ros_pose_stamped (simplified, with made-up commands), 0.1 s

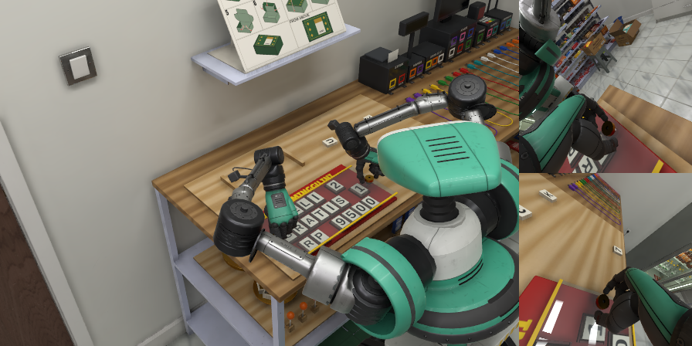R 453 -241 891, 0 1 -100, -26 -97 -1, 21, tips 15 22 124, 15 71 125, 7 44 67, -10 41 58, -21 40 53. L 453 138 889, 0 1 -100, 91 -41 0, 22, tips 17 -21 124, 15 -71 125, 7 -44 67, -10 -42 57, -22 -41 53. Base. Camera -317 776 1898, 62 -48 -62, -64 -77 -5
right_pose: {position: {x: 0.4533, y: -0.2410, z: 0.8909}, orientation: {x: -0.992, y: 0.129, z: -0.002, w: 0.003}}
right_gripper: {position: 0.0210}
right_thumb: {thumb_x: 0.0148, thumb_y: 0.0217, thumb_z: 0.1240}
right_index: {index_x: 0.0152, index_y: 0.0714, index_z: 0.1247}
right_middle: {middle_x: 0.0066, middle_y: 0.0441, middle_z: 0.0665}
right_ring: {ring_x: -0.0096, ring_y: 0.0407, ring_z: 0.0583}
right_little: {little_x: -0.0214, little_y: 0.0401, little_z: 0.0529}
left_pose: {position: {x: 0.4526, y: 0.1382, z: 0.8891}, orientation: {x: -0.840, y: -0.542, z: -0.003, w: 0.005}}
left_gripper: {position: 0.0219}
left_thumb: {thumb_x: 0.0170, thumb_y: -0.0206, thumb_z: 0.1242}
left_index: {index_x: 0.0153, index_y: -0.0709, index_z: 0.1248}
left_middle: {middle_x: 0.0068, middle_y: -0.0441, middle_z: 0.0665}
left_ring: {ring_x: -0.0098, ring_y: -0.0420, ring_z: 0.0572}
left_little: {little_x: -0.0220, little_y: -0.0405, little_z: 0.0532}
base: {forward: 0.0000, left: 0.0000, turn_left: 0.000}

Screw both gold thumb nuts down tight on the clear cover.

right_pose: {position: {x: 0.4527, y: -0.2415, z: 0.8925}, orientation: {x: -0.993, y: 0.114, z: -0.002, w: 0.004}}
right_gripper: {position: 0.0219}
right_thumb: {thumb_x: 0.0150, thumb_y: 0.0207, thumb_z: 0.1240}
right_index: {index_x: 0.0152, index_y: 0.0720, index_z: 0.1247}
right_middle: {middle_x: 0.0066, middle_y: 0.0436, middle_z: 0.0729}
right_ring: {ring_x: -0.0097, ring_y: 0.0408, ring_z: 0.0624}
right_little: {little_x: -0.0217, little_y: 0.0394, little_z: 0.0562}
left_pose: {position: {x: 0.4528, y: 0.1381, z: 0.8911}, orientation: {x: -0.831, y: -0.556, z: -0.003, w: 0.005}}
left_gripper: {position: 0.0233}
left_thumb: {thumb_x: 0.0156, thumb_y: -0.0196, thumb_z: 0.1242}
left_index: {index_x: 0.0153, index_y: -0.0716, index_z: 0.1248}
left_middle: {middle_x: 0.0058, middle_y: -0.0436, middle_z: 0.0730}
left_ring: {ring_x: -0.0098, ring_y: -0.0399, ring_z: 0.0614}
left_little: {little_x: -0.0215, little_y: -0.0396, little_z: 0.0576}
base: {forward: 0.0000, left: 0.0001, turn_left: 0.000}
